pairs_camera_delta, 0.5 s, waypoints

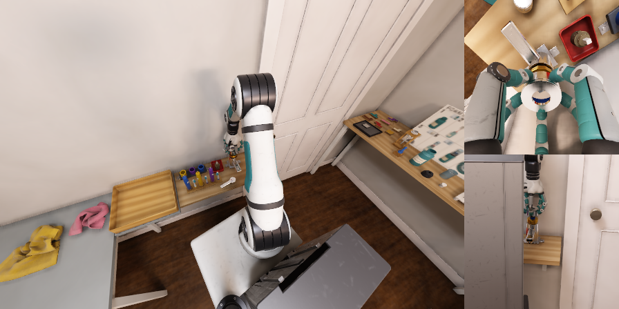R 3 -32 981, 0 63 78, -36 -72 59, 51, tips 0 -33 146, 31 -10 146, 20 27 145, -20 27 146, -33 -10 145. Camera 900, 0 -63 -78

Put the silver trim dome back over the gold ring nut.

position x=+1 y=+21 z=+27 rotation rx=+0.1 ry=-0.1 rz=+0.1 grip=-15 thumb thumb_x=+0 thumb_y=+21 thumb_z=-10 index index_x=-28 index_y=+9 index_z=-15 middle middle_x=-17 middle_y=-22 middle_z=-14 ring ring_x=+18 ring_y=-25 ring_z=-15 little little_x=+28 little_y=+7 little_z=-14
